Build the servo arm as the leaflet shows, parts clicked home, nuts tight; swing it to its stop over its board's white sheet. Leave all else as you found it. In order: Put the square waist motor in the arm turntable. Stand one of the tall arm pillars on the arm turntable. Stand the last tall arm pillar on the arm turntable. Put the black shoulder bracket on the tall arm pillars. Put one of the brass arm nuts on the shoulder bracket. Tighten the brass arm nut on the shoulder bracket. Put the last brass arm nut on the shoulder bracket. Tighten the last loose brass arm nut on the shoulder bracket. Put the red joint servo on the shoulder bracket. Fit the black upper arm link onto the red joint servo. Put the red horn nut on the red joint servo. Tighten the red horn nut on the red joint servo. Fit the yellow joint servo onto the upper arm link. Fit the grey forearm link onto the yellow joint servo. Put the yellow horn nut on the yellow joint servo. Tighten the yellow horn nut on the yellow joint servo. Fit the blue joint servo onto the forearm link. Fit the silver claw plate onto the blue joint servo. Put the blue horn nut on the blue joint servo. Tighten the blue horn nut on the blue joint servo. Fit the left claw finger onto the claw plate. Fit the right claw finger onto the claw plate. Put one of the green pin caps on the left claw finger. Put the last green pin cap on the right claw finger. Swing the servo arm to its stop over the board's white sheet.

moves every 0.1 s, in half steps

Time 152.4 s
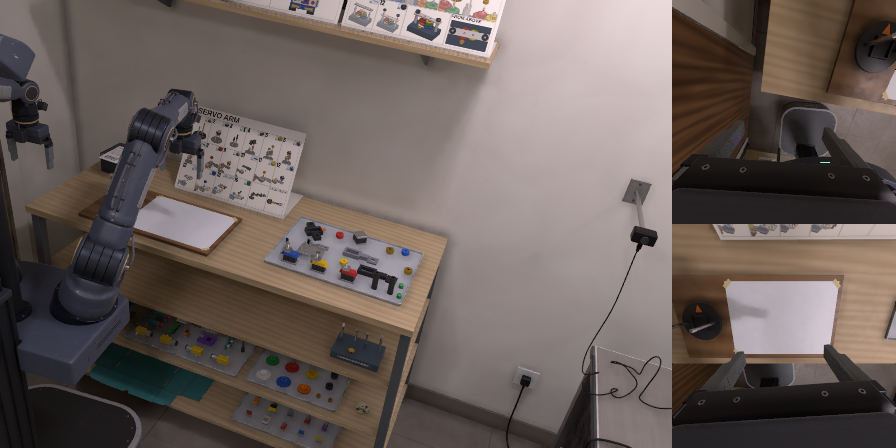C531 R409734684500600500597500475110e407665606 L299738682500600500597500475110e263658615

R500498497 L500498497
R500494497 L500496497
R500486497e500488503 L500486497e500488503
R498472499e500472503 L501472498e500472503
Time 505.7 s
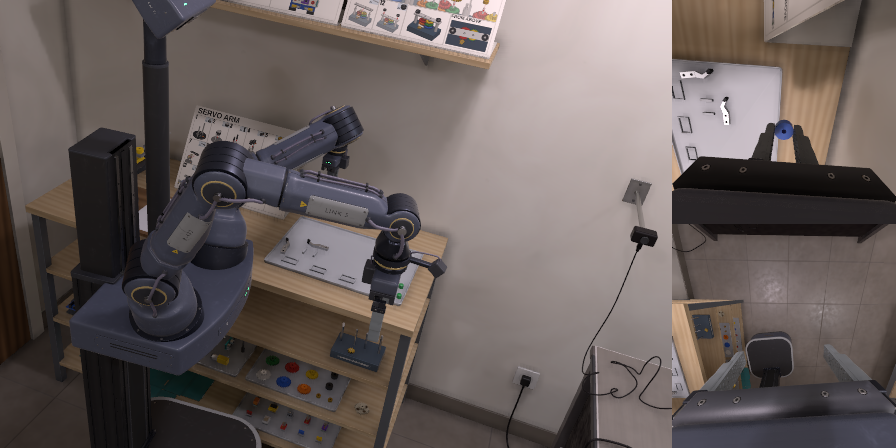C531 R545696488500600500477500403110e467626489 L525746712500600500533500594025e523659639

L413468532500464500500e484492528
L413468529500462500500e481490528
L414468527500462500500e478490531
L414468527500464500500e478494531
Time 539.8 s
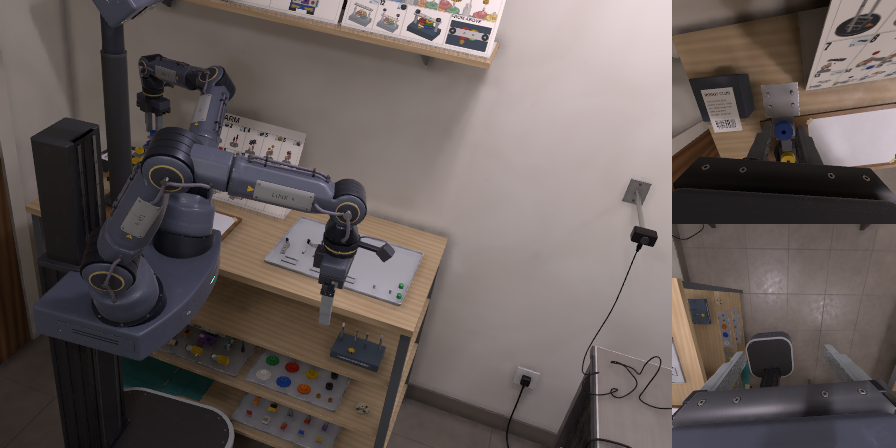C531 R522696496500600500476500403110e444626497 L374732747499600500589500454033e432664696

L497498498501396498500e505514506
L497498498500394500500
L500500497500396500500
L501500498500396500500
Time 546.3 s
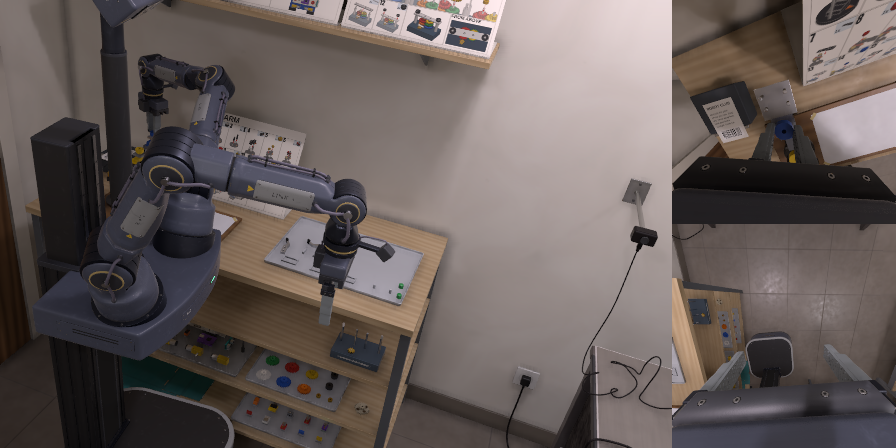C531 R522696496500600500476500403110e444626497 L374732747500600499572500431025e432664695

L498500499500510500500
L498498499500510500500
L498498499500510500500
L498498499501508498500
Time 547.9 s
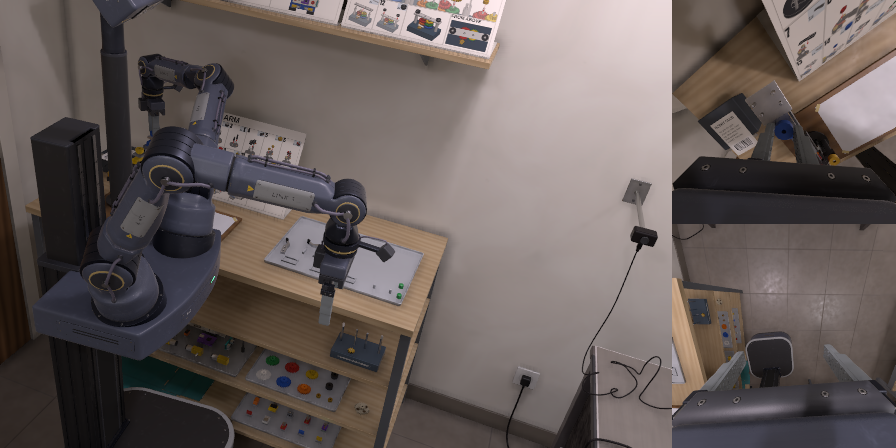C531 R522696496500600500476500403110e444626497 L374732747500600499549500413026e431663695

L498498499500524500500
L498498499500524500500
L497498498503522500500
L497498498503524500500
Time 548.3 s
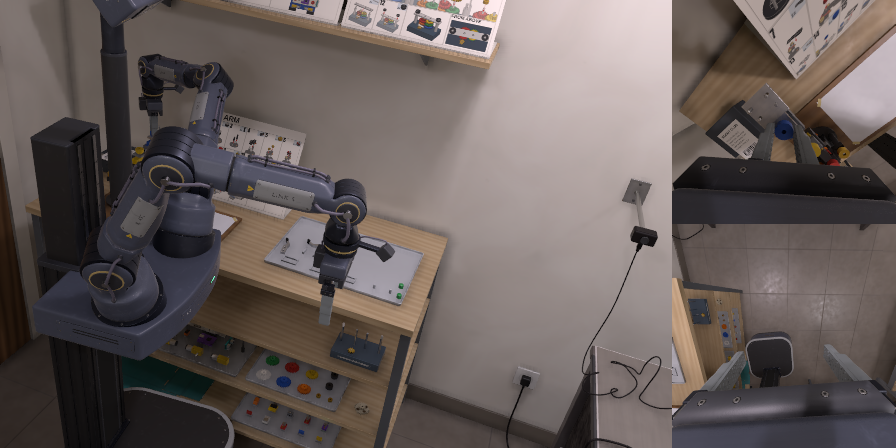C531 R522696496500600500476500403110e444626497 L374732747500600500533500406026e431662694

L498498499500524500500
L498500499500522500500e502504501
L498500499500522500500
L500498497500522500500
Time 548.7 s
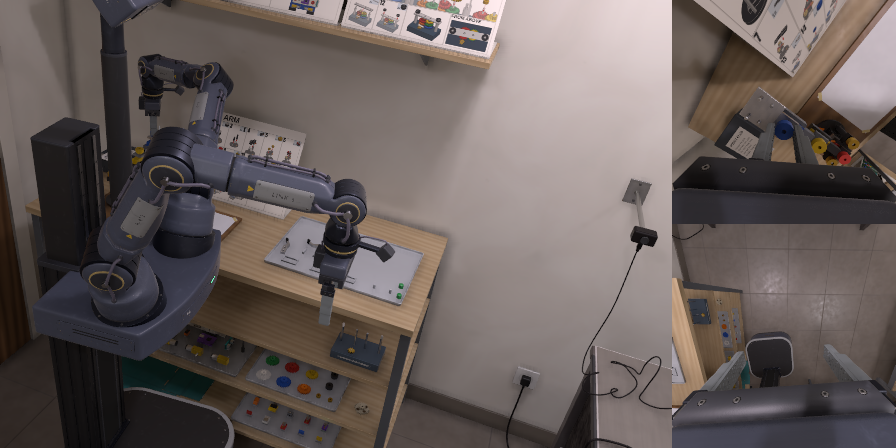C531 R522696496500600500476500403110e444626497 L374732747500600500519500402025e431662694

L498498499500522500500
hold
hold
hold
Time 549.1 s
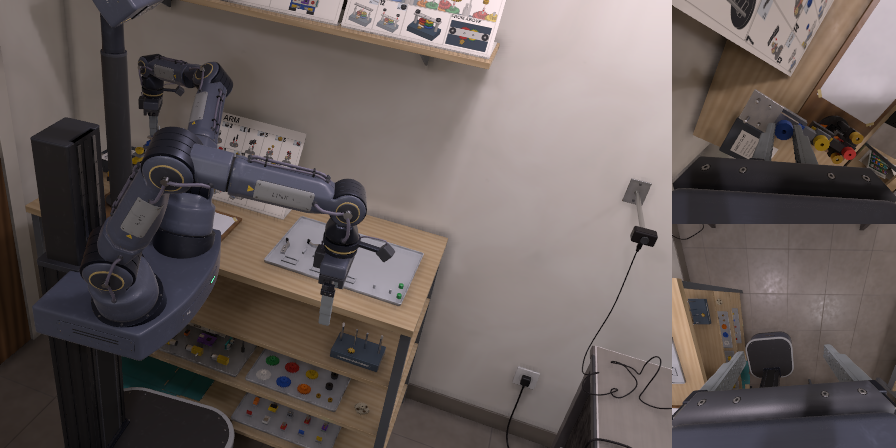C531 R522696496500600500476500403110e444626497 L374732747500600500510500400024e430661694

L498498499500512500500
L498498499500522500500
L498498499500526500500
L498498499500494500500
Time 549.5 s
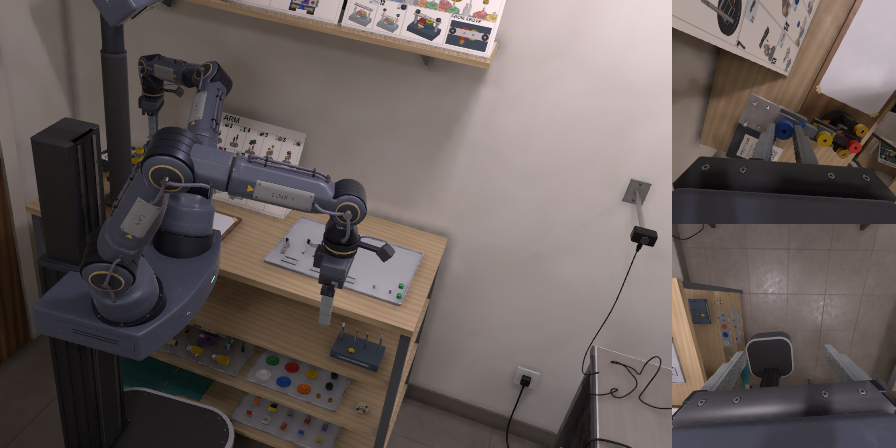C531 R522696496500600500476500403110e444626497 L374732747500600499499499400025e430661694

hold
hold
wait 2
L500498497500498500515
L500498497500498500509
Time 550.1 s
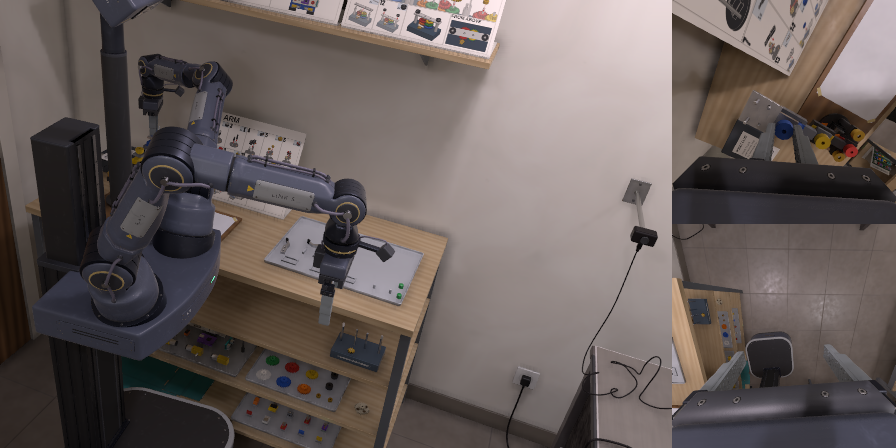C531 R522696496500600500476500403110e444626497 L374732747500600499506499400025e430661694

hold
hold
hold
hold
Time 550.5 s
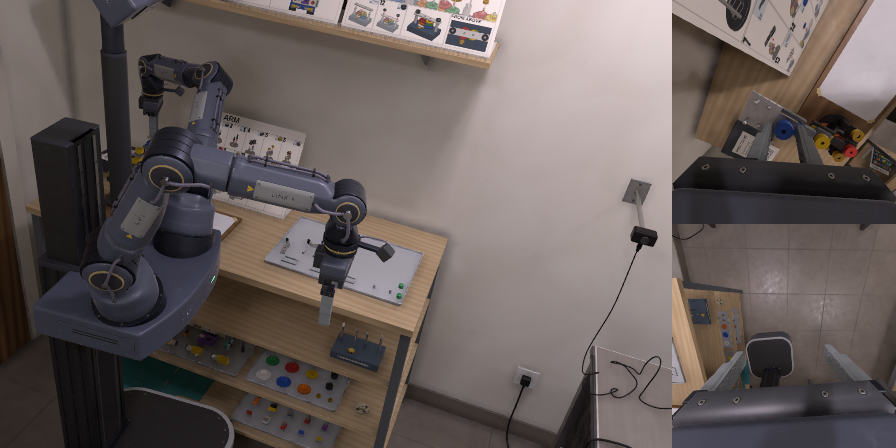C531 R522696496500600500476500403110e444626497 L374732747500600499506499400034e430661694

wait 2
L498496499
L498486499501500498500
L502476497
L513466493501494498500
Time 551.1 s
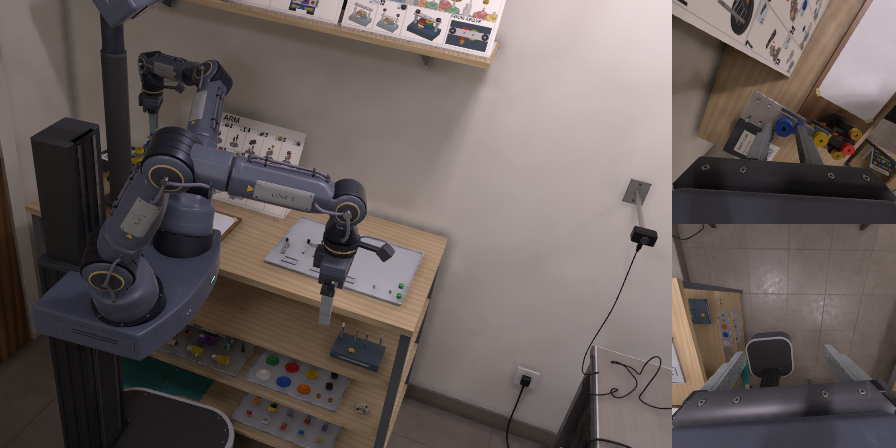C531 R522696496500600500476500403110e444626497 L374729747500600500506500400034e430660693

L531468489500484500492
L553486483500474500500
L568506477500466500500
L575516474500464500500e568476477
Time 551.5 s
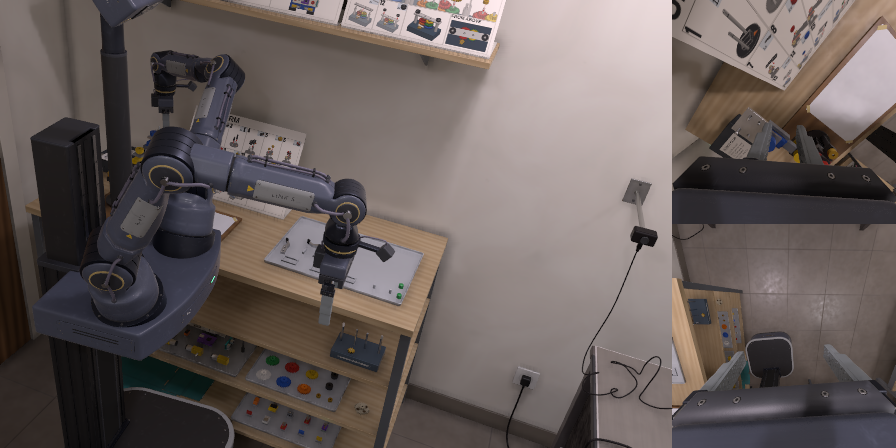C531 R522696496500600500476500403110e444626497 L387727743500600500528500404027e439653689

L576520473500462500500e567480475
L576522473500462500500e559480472
L577522471500462500500
L576522470498462499500
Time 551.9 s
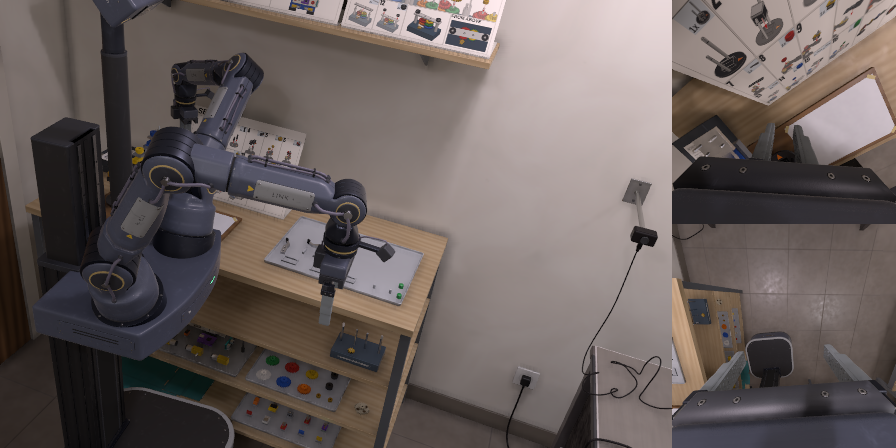C531 R522696496500600500476500403110e444626497 L404732737500600501554501416026e453648683

L576522470498462499500
L576522470500462500500
L576522467500462500500e550490465
L573522468498462499500e548494466
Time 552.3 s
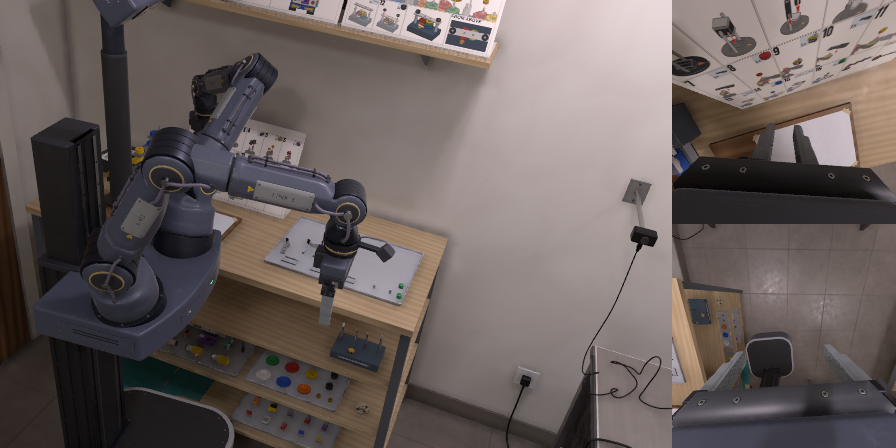C531 R522696496500600500476500403110e444626497 L419737731500600501574501432026e463645675

L572522469498464499500e544494468
L574522469500462500500e545494464
L574522466500462500500e546498462
L572522465500462500500
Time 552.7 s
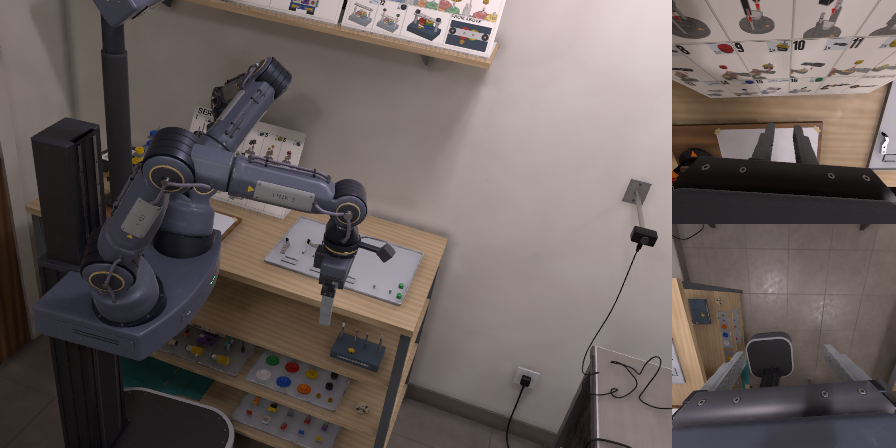C531 R522696496500600500476500403110e444626497 L438742723499600501591501459026e473644667

L571520466500462500500
L572522465498462499500
L571522463500462497500e545510461
L571522463501462498500
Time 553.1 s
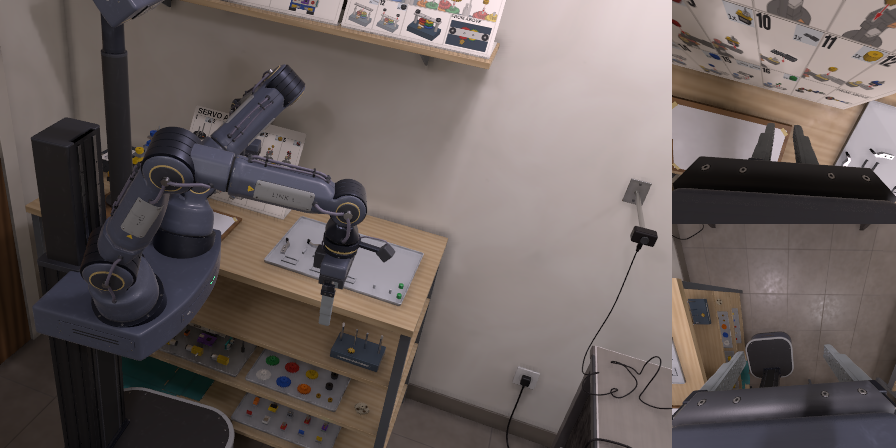C531 R522696496500600500476500403110e444626497 L454748716500600501599500487026e482645659

L571522463500464500500
L573522460500462500500
L572522459500462500500
L568522461498462499500e544524453
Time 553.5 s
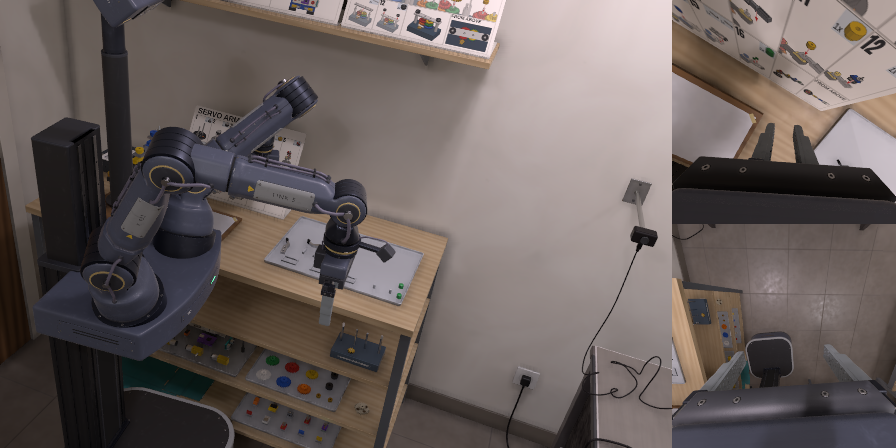C531 R522696496500600500476500403110e444626497 L470753707499600501599501515026e492648649

L570522461500462497500
L572522459501462498500
L570522458500462500500
L567522458500462500500e534530446
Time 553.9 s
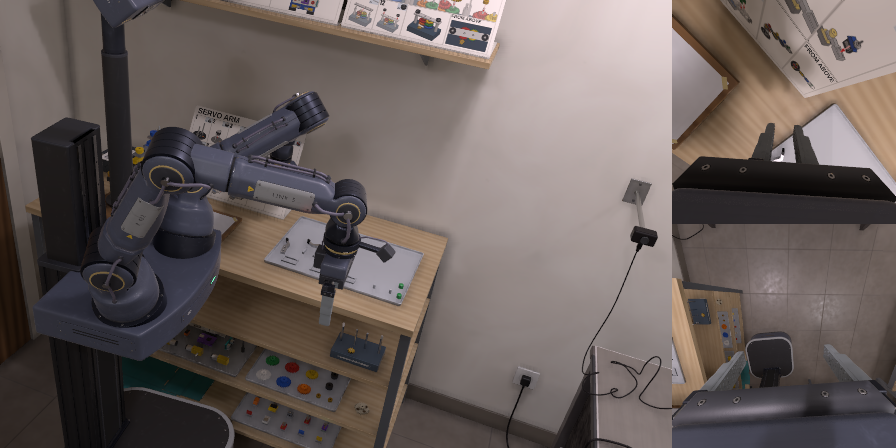C531 R522696496500600500476500403110e444626497 L486758698499600500590501543026e500653638

L570522458498462499500e533532444
L568522457498462499500
L567522455501462498500
L568522454501462498500
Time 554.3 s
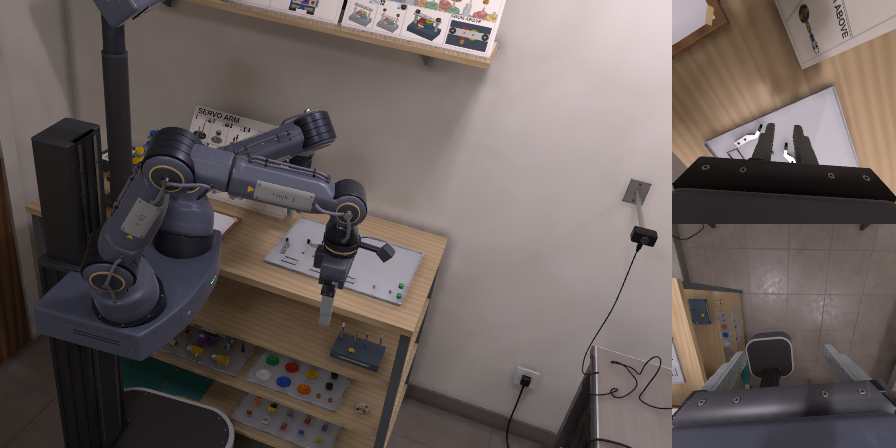C531 R522696496500600500476500403110e444626497 L501763689499600501574500567026e506660626

L568522454500462500500
L568522454500462500500e519536446
L565522454501462498500e515536448
L566522453500462497500e511534453
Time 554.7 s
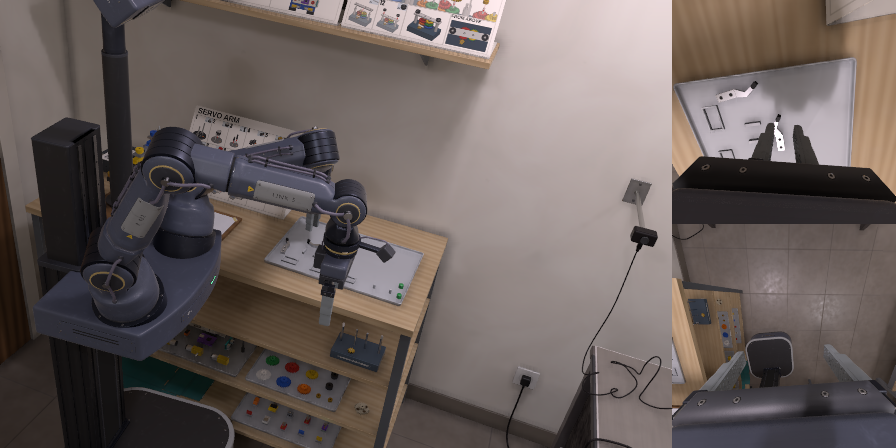C531 R522696496500600500476500403110e444626497 L514768680499600501555500584026e509667614

L561522456498466499500
L550528465500472500500
L532530474500480500500
L514522488
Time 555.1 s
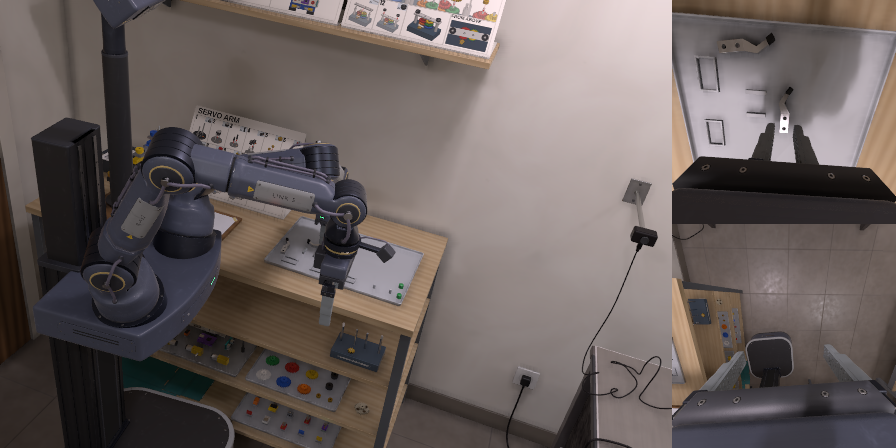C531 R522696496500600500476500403110e444626497 L525774672499600500536501593026e511674607

L502512497501496498500
hold
L497500500
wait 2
L498498499
hold
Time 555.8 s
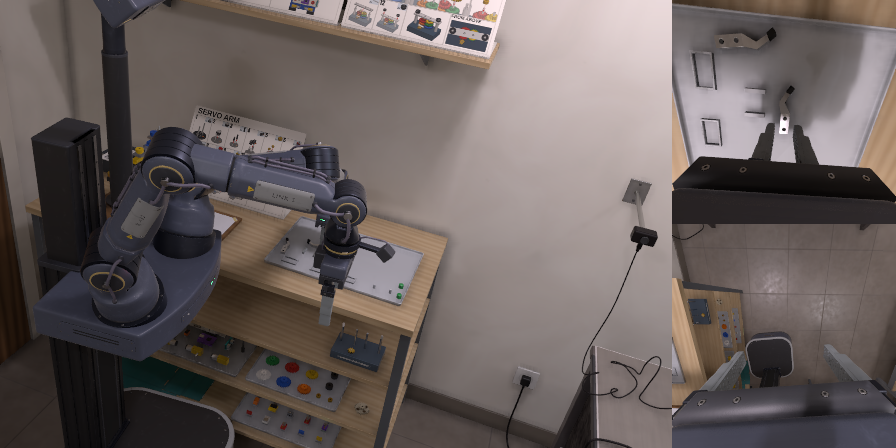C531 R522696496500600500476500403110e444626497 L526776672499600500534500594026e511675607

L497510500
L494524501498502499500
L494524501
L497514500
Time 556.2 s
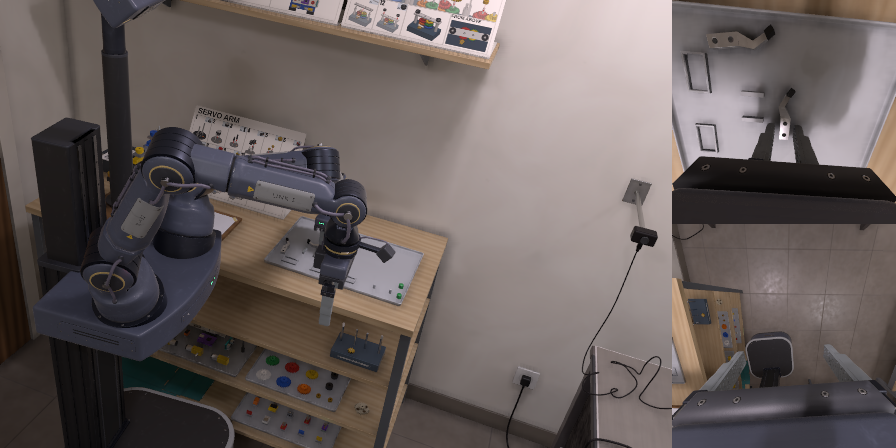C531 R522696496500600500476500403110e444626497 L525780672500600500535500594026e512676609

L498506499
hold
L497498500500500500475
hold
hold
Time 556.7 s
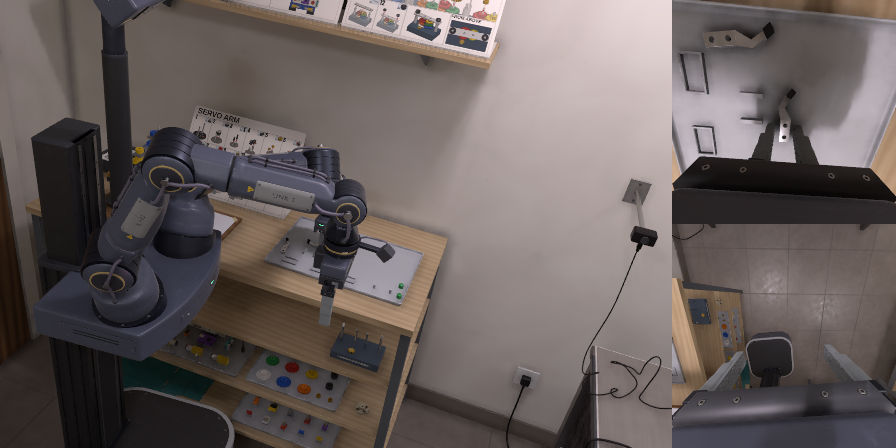C531 R522696496500600500476500403110e444626497 L525781672500600500535500594025e512677609

hold
hold
hold
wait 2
L498494499
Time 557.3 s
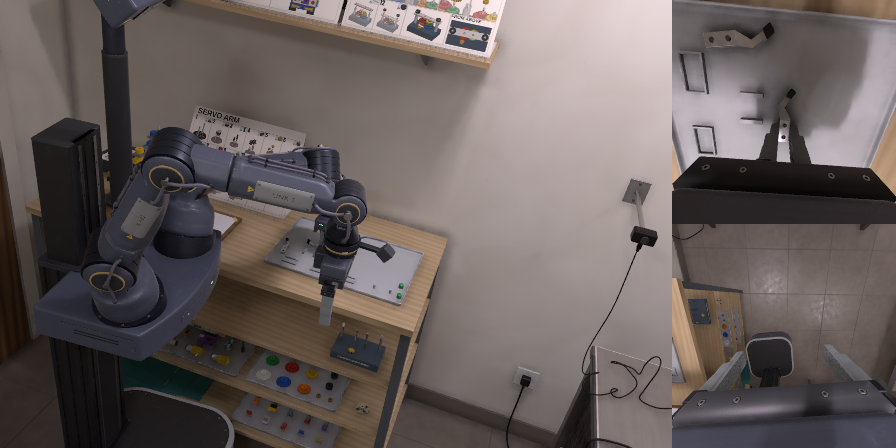C531 R522696496500600500476500403110e444626497 L525780672500600500535500594014e512677609

L497486500e499498492
L493464502e496488489
L485448506500504500500
L461450521500512500500
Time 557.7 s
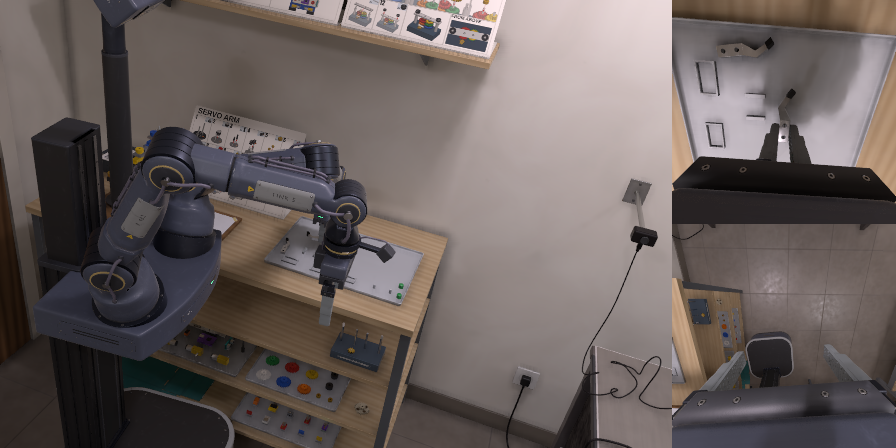C531 R522696496500600500476500403110e444626497 L523772673500600500538500593014e511673608

L435462536500520500500
L418468545500524500500
L412468549500526500500e489466544
L408468551502526501500e487472550
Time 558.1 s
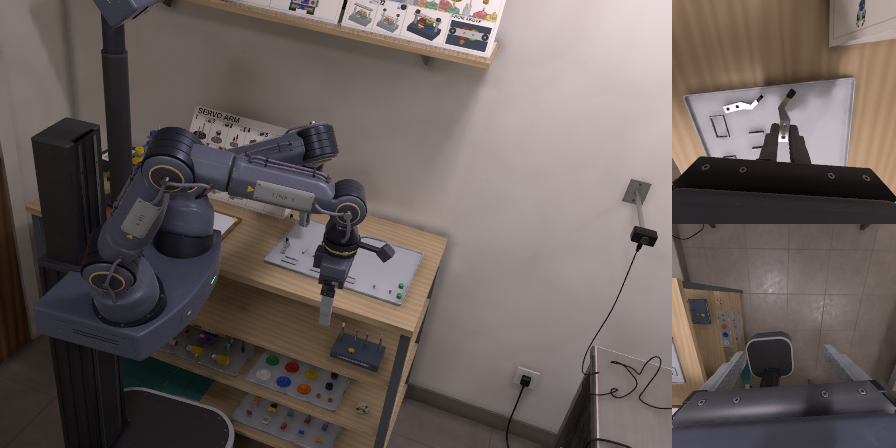C531 R522696496500600500476500403110e444626497 L508766682500600500552500586014e508664617

L410468549502526501500e483470555
L407468549500528500500e481470561
L407468549499528502500
L408468551499528502500
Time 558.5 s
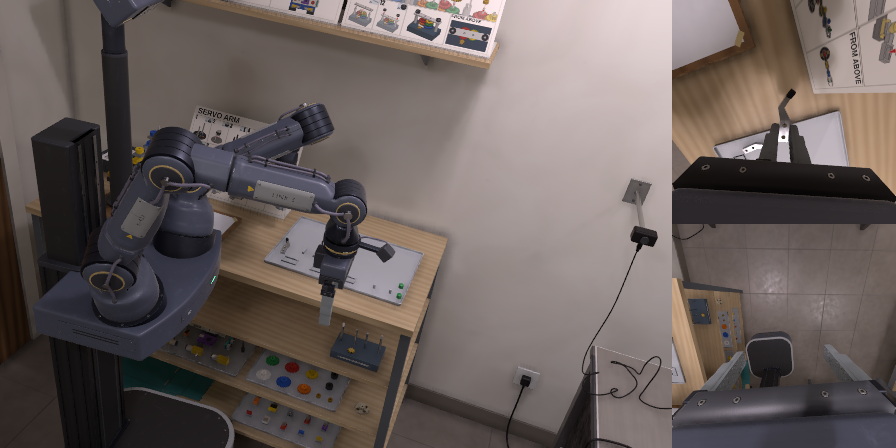C531 R522696496500600500476500403110e444626497 L488760693500600500568500573014e504657630

L411468550500526500500
L406468551502526501500e466478564
L407468549502528501500e465482562
L411470548500528500500e463484562
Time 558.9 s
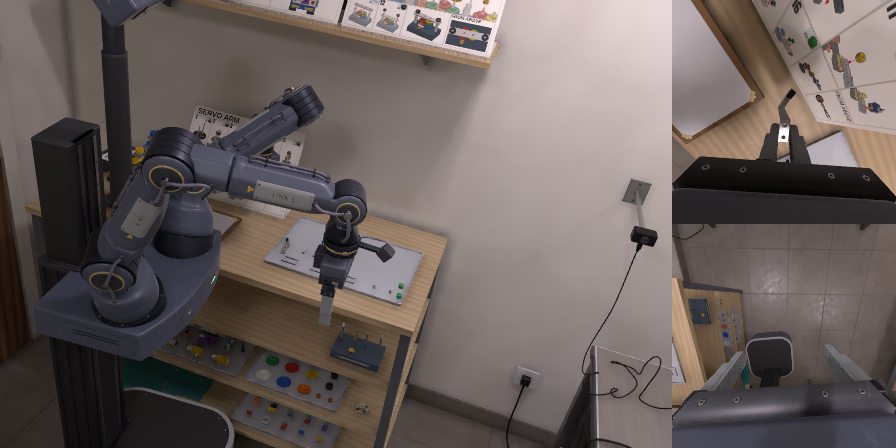C531 R522696496500600500476500403110e444626497 L466752706500600500583500556014e496652645

L410468549500526500500e457484563
L408468551500526500500e454486563
L410468549500528500500e452490559
L410468549500528500500e452494556
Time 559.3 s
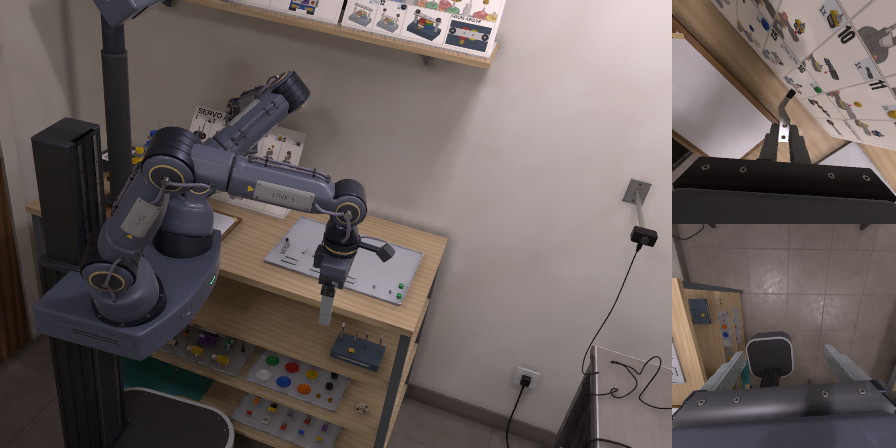C531 R522696496500600500476500403110e444626497 L447746717500600500593500537014e486649659

L407468549502526501500e449498557
L407468549502526501500e447500555
L408468548500526500500e446506554
L411468548500526500500e447510553
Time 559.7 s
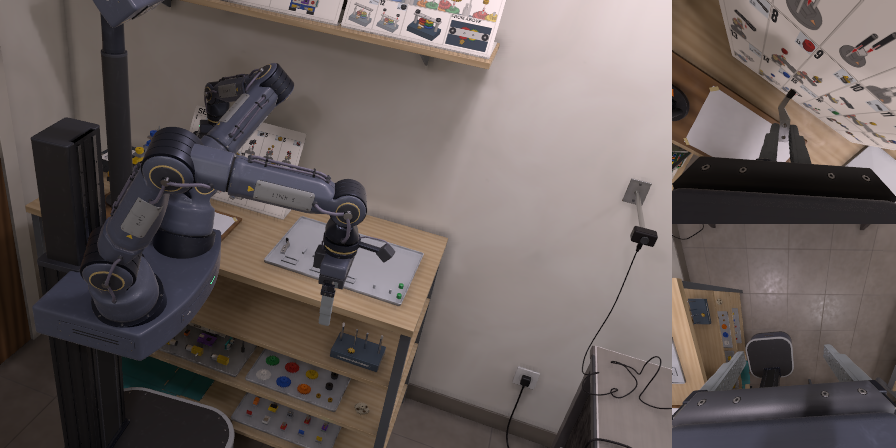C531 R522696496500600500476500403110e444626497 L430740726500600500598500521014e475649671

L407468549502528501500e441514553
L410470549503526500500e440518552
L410468549501526498500e437524550
L407468549500528500500
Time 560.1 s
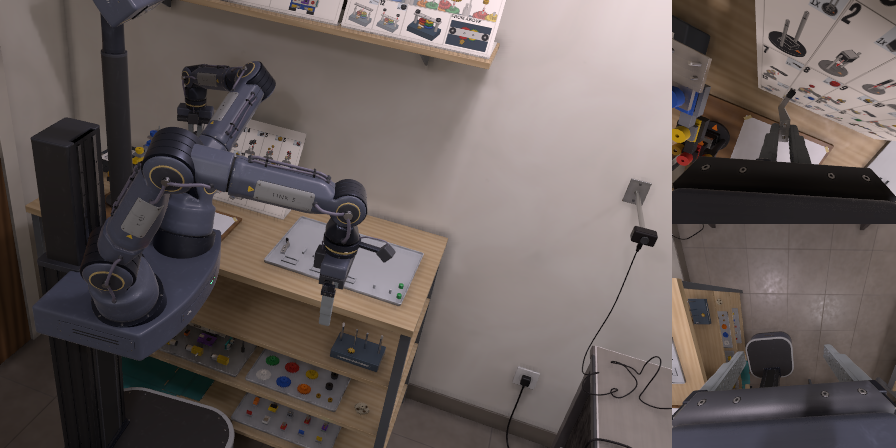C531 R522696496500600500476500403110e444626497 L408732739500600500600500497014e461653683

L408468548502526501500
L408468548502526501500
L407468549503526500500
L407476549501526498500
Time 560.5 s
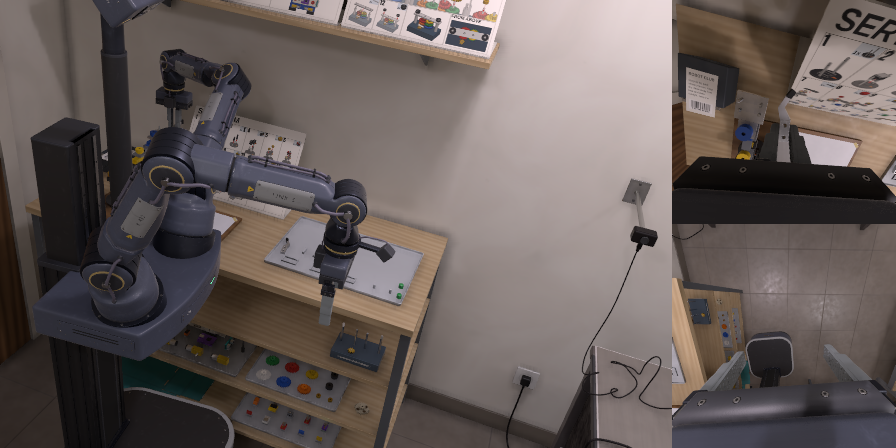C531 R522696496500600500476500403110e444626497 L388726750500600500597500477014e444660692

L411486548500526500500
L428502538502522501500
L447514527503516500500
L475516513
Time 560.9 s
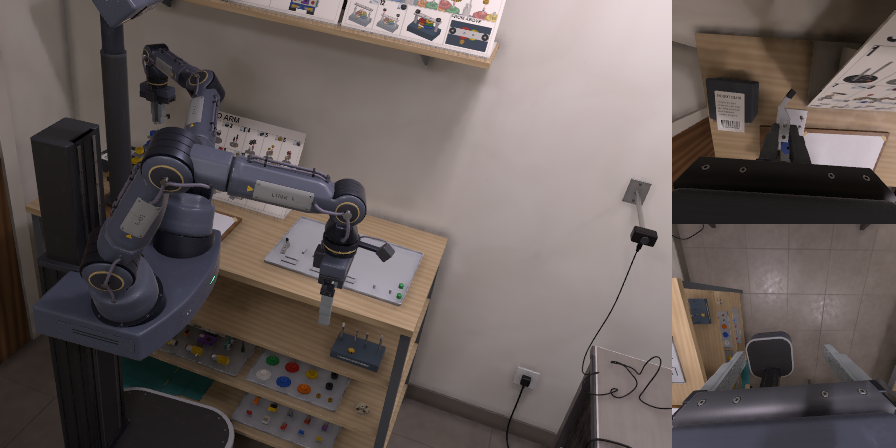C531 R522695496500600500476500403110e444626497 L374727758500600500593500463014e425669697

L492514504
hold
hold
hold
hold
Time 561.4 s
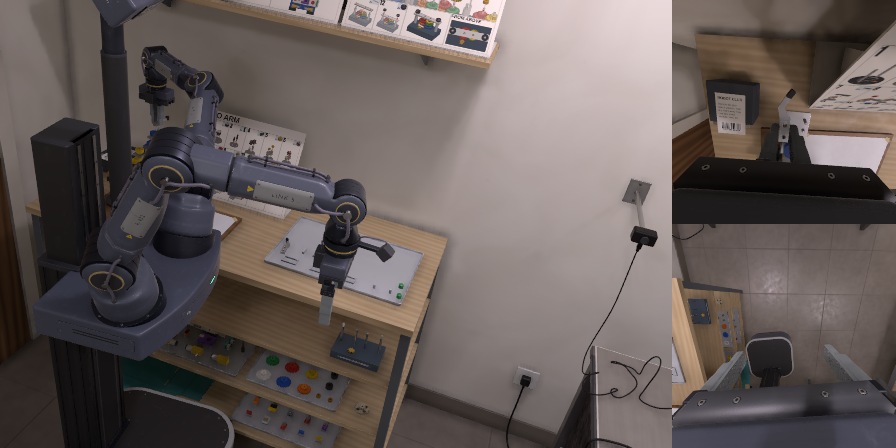C531 R522696496500600500476500403110e444626497 L374728758500600501593500463014e424670697

L498502496500502500500
L498506496500504500500e506510505
L500508497e506510505
L500510497
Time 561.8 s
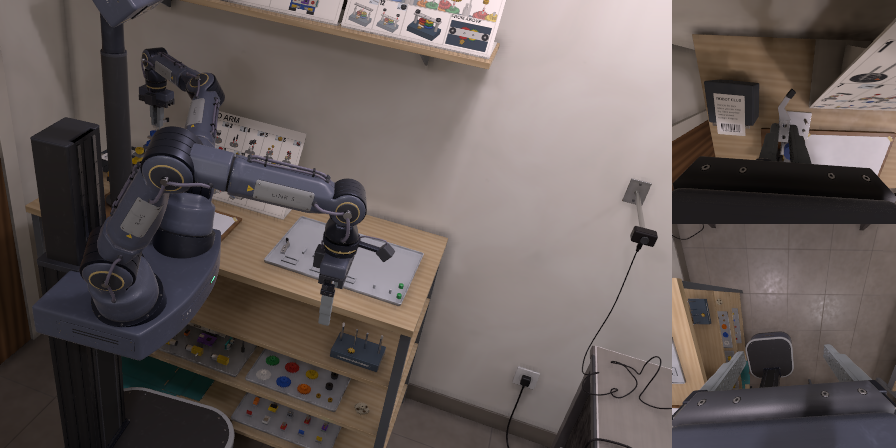C531 R522695496500600500476500403110e444626497 L374730758500600500592500462014e424671698

L498510499
L498510499
L498508499
L500508497
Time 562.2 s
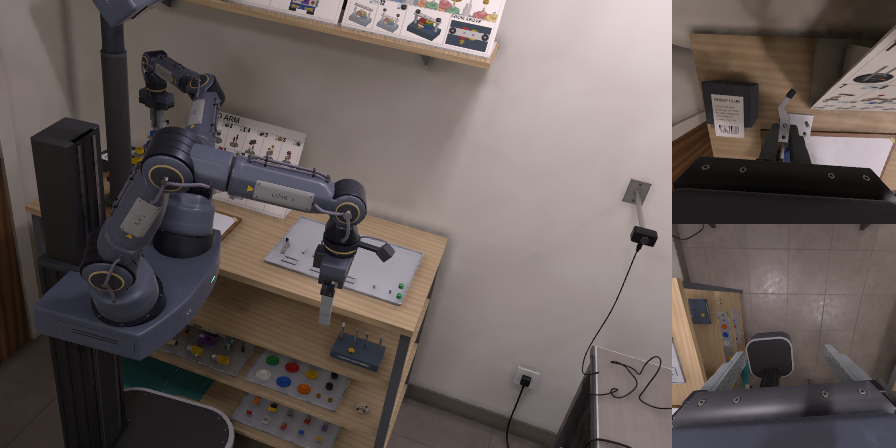C531 R522696496500600500476500403110e444626497 L374732758500600500592500462014e425672698

L500508497
L498508499
L498508499
L498506499
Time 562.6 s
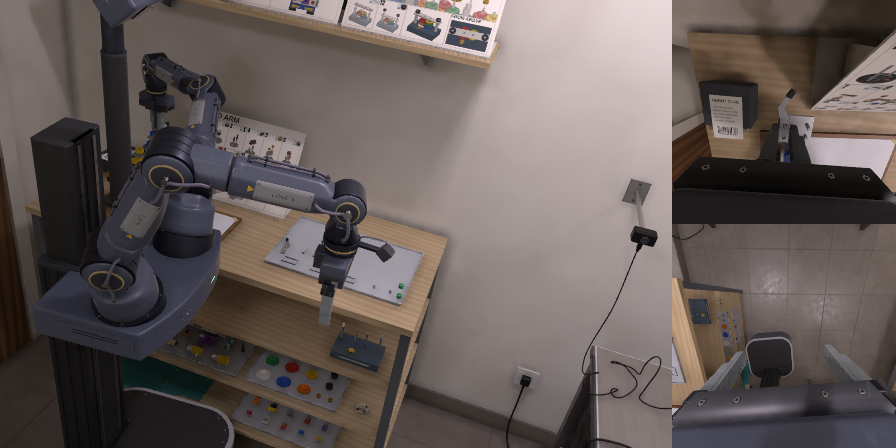C531 R522696496500600500476500403110e444626497 L374734758500600500592500462014e425673698

L498506499
L498506499
L498506499
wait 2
L500500497
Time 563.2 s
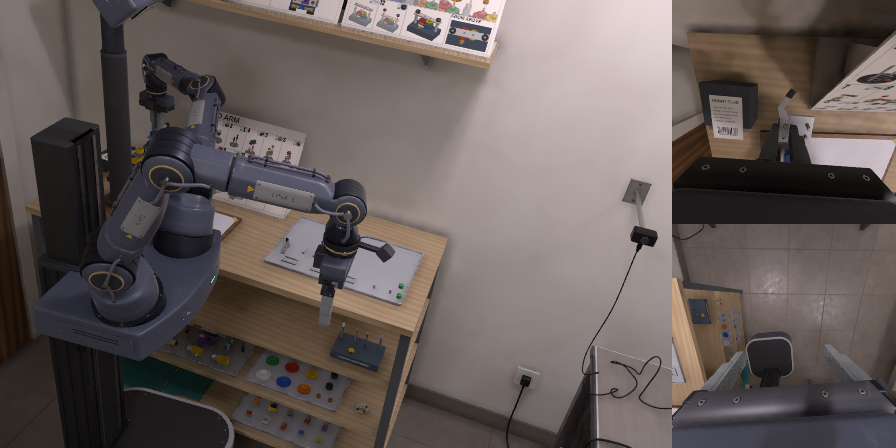C531 R522696496500600500476500403110e444626497 L374734758500600500592500462014e425673699

L500494497500500500514
L498496499500500500508
L498496499
hold
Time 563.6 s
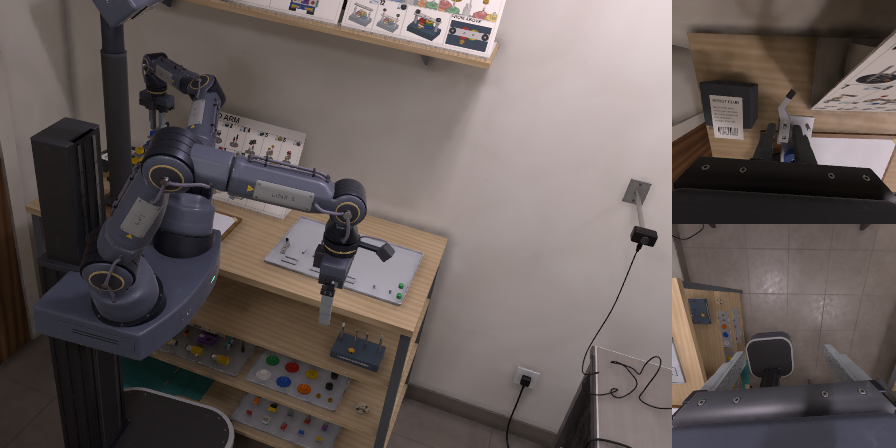C531 R522696496500600500477500403110e444626497 L374734758500600500592500462022e425673698

hold
hold
L498496499
L498484499
L501470496
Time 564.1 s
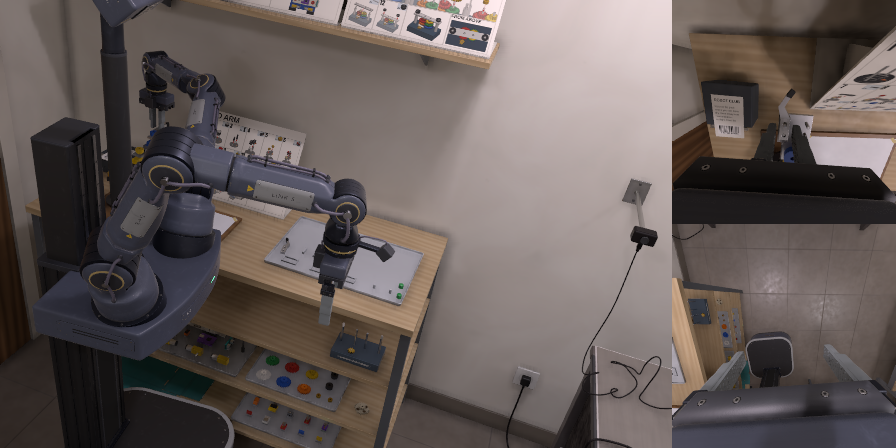C531 R522696496500600500476500403110e444626497 L374732758500600500592500462022e425672698

L512460491
L527460485500498500504
L553474470
L577494456500496500500
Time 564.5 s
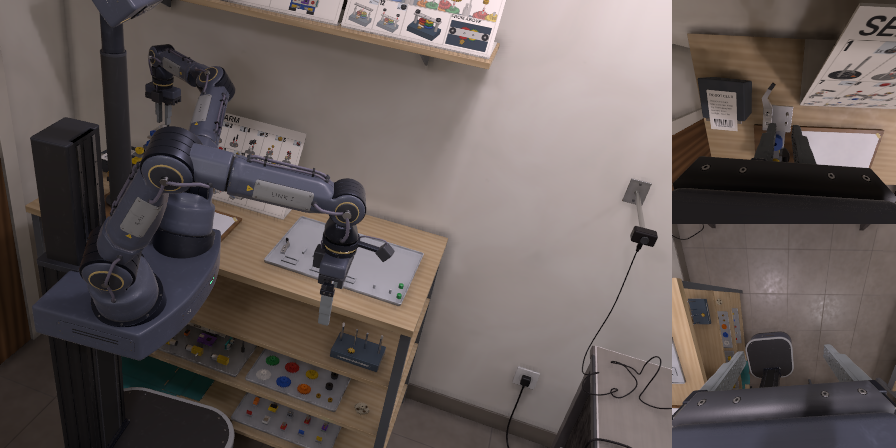C531 R522695496500600500476500403110e444626497 L383725754500600501593500463022e432665696

L587512448500496500500e599456470
L586524447498496499497e590464465
L586530447e580464461
L587532446500498500500e575462454
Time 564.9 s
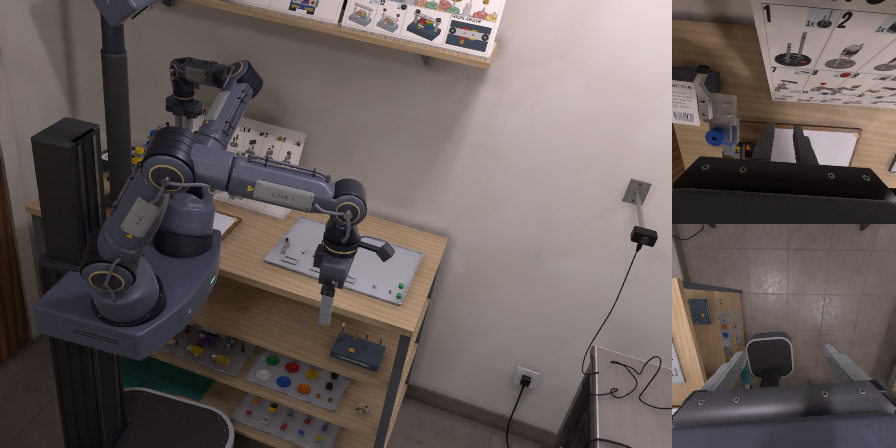C531 R522696496500600500476500403110e444626497 L402731742500600501594500465026e452655688

L584532446500496500500e566466453
L585534442e558468451
L582532442498496499500e552470449
L582532442498496499500e547474448
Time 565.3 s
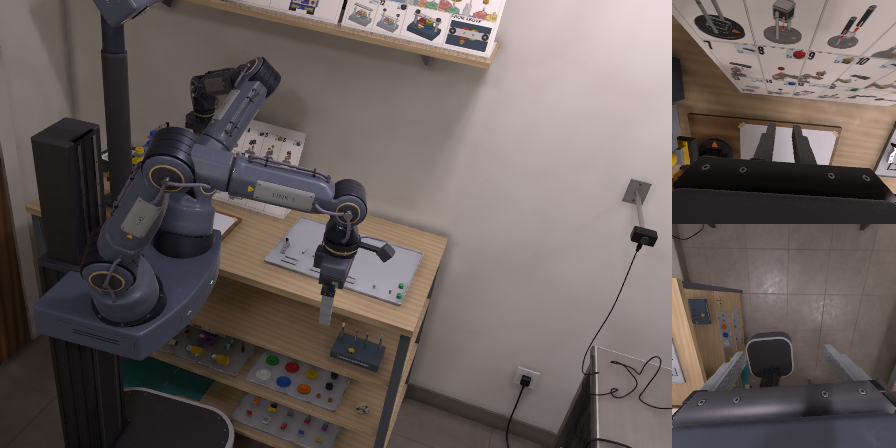C531 R522696496500600500476500403110e444626497 L421738730500600501595500468023e465648677

L582532439500496500500e544474446
L577532438499496502500
L579532437
L577532438498496499500
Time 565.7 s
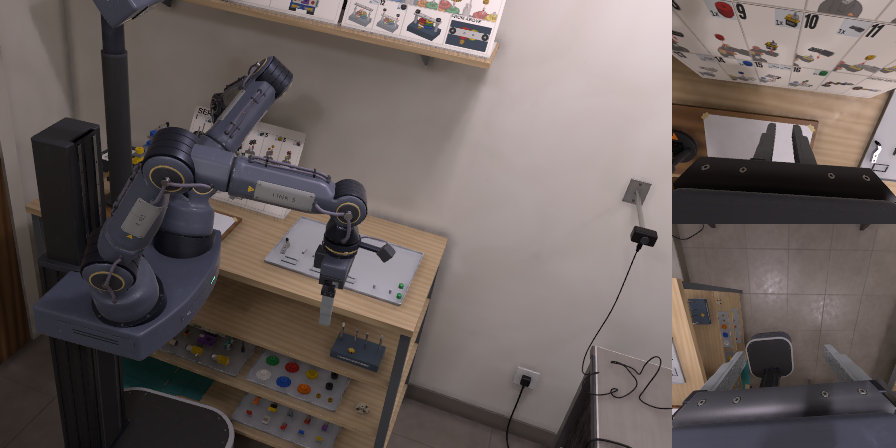C531 R522696496500600500476500403110e444626497 L436745718499600500595501470023e474643665

L578532434e535488448
L575532434500496500500e537492448
L577534433500496500500e535494448
L574532433501496498500e530496450
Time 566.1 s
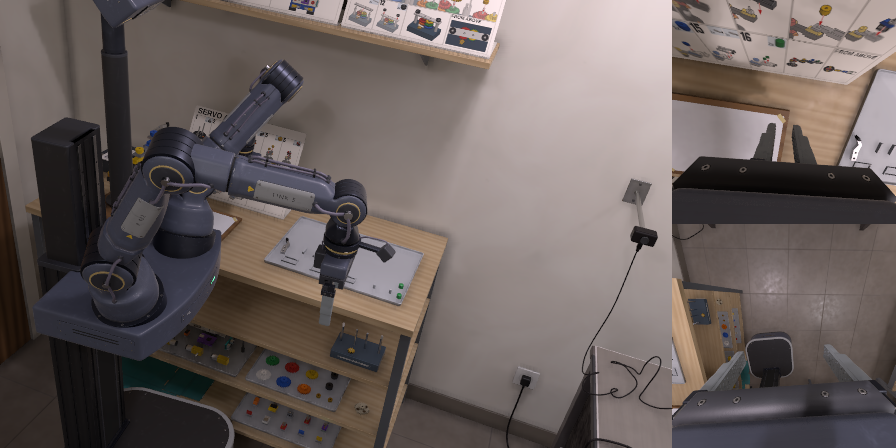C531 R522696496500600500476500403110e444626497 L456753702500600501596501474023e481640654

L573532430
L572532429498496499500
L571532431
L569532429500496500500e533510444
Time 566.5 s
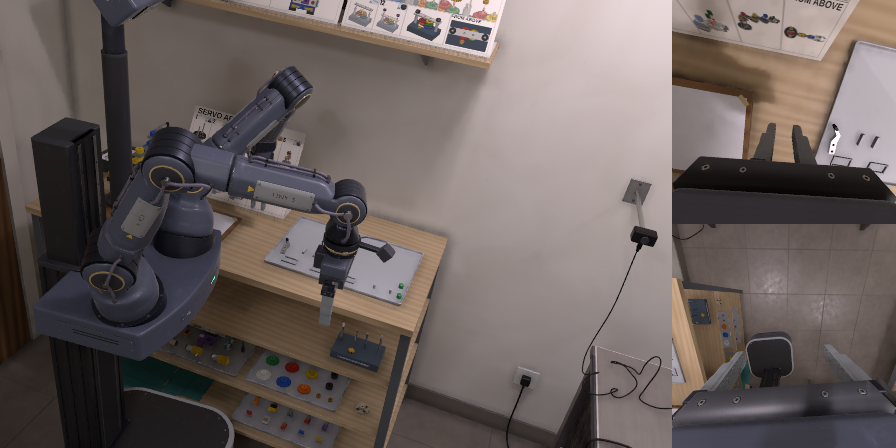C531 R522696496500600500476500403110e444626497 L472761687500600500597500476023e487640643

L572532426500496500500e536514440
L570532425e532516442
L568534424498496499500e529516442
L562532429e525520444
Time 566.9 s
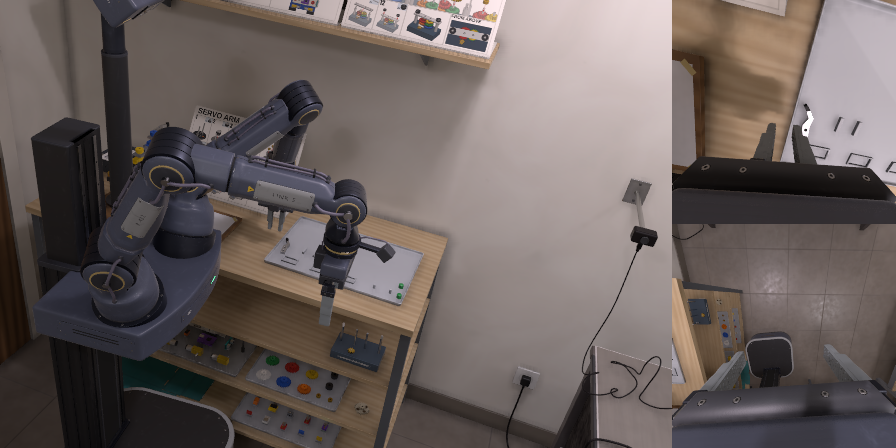C531 R522696496500600500476500403110e444626497 L485767673499600500598501479023e495644629

L551532440501498498500e522522454
L536534457501498498500
L518528476
L504516495
